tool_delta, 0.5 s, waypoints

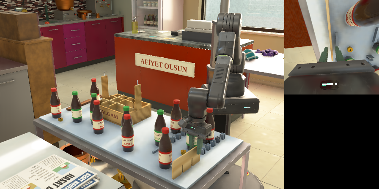R 205 644 1106, 0 100 0, -73 0 68, 24. Base. Camera 724, -1 34 94, 100 2 0

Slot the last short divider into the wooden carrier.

R500500500500500500476 B500500500
